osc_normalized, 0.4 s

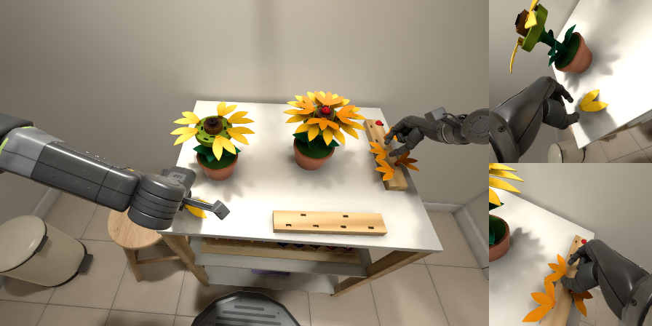R 560 -372 870, 0 30 -96, 100 1 0, 17, tips 15 24 125, 15 69 126, 7 44 74, -10 41 66, -22 39 59. L 361 184 848, 1 24 -97, -100 4 -1, 13, tips 15 -27 125, 15 -66 125, 7 -44 74, -10 -40 66, -21 -39 59. Base. Head 5 49. Camera 96 5 1358, 61 5 -79, 8 -100 -1

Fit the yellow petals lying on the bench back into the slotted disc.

[-0.001, 0.003, 0.002, 0.000, 0.000, 0.000, 0.65, 0.000, 0.000, 0.000, 0.000, 0.000, 0.000, 0.000, 0.000, 0.000, 0.000, 0.000, 0.000, 0.000, 0.000, 0.000, 0.000, -0.005, -0.021, 0.001, 0.001, -0.028, 0.73, 0.000, 0.000, 0.000, 0.000, 0.000, 0.000, 0.000, 0.000, 0.000, 0.000, 0.000, 0.000, 0.000, 0.000, 0.000, 0.000, 0.000, 0.000, 0.000, 0.000]
